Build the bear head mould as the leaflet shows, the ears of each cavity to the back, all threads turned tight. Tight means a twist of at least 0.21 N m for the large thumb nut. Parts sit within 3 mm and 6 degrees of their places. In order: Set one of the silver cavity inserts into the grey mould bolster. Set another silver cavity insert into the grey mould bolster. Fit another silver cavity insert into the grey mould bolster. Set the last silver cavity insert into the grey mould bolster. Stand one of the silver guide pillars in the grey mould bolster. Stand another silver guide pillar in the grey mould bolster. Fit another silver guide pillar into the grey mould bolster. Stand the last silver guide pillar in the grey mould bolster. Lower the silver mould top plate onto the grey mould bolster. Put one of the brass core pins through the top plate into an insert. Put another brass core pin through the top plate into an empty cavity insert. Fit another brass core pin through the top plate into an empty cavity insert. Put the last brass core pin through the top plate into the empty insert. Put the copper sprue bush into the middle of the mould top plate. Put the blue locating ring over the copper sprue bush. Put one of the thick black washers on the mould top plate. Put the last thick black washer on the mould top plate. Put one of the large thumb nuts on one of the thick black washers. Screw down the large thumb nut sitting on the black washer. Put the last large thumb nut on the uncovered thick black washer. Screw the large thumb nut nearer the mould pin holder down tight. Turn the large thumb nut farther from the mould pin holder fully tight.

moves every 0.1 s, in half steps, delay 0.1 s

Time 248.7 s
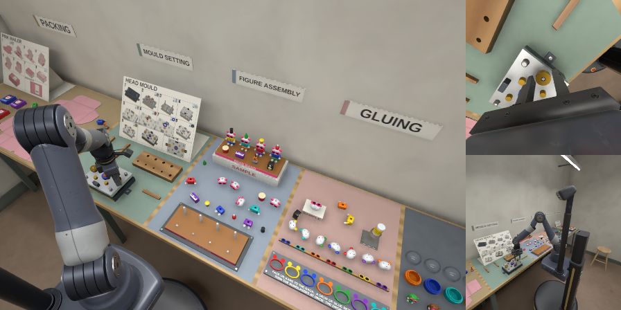C548 R383716413499600499557499418037e399596358

R500500498500390500500
R502500499500390500500
R502498499500390500500
R500498498500388500500
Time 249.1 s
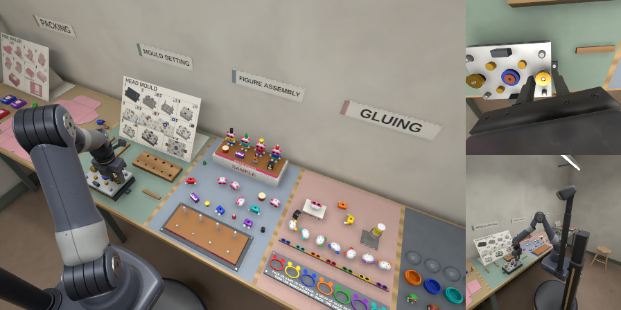C548 R383716413500600499599500487037e399596358

R500498498500388500500
R502500499500390500500
R502500499500390500500
R500498498500388500500
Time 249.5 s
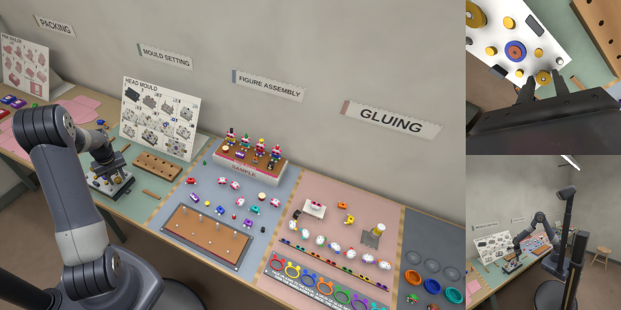C548 R383716413500600500576500565037e399596358

R500498500500388500500
R500498500500390500500
R502500499500390500500
R502498499500388500500
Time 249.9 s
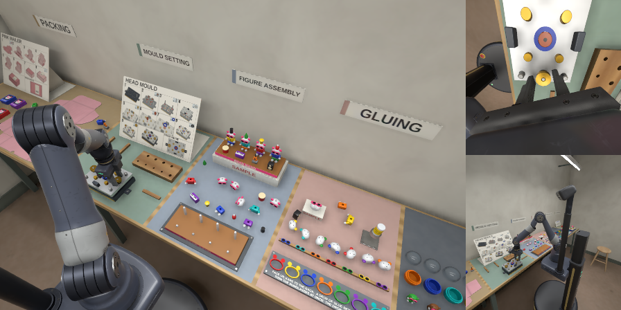C548 R383716413500600500501500600037e398596358

R500498498500390500500
R500498498500390500500
R500500498500390500500
R502500499500390500500
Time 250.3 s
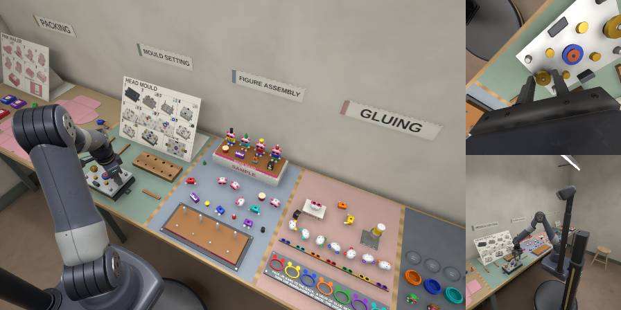C548 R383716413500600500426500568037e399596357

R502498499500392500500
R500498498500412500500
R500498498500440500463
R500500498500490500500
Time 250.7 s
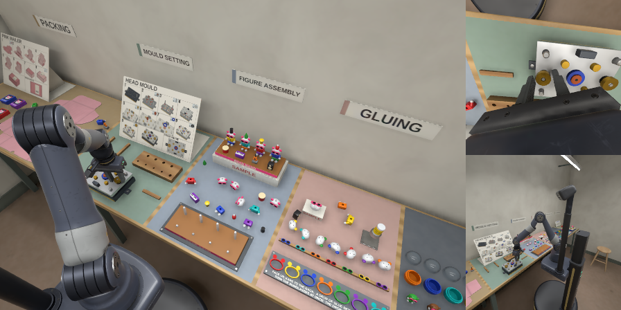C548 R383716413500600500400500502037e399595357

R502498499500538500500
R500498498500576500500
R500500498500600500500
R500500498500610500500
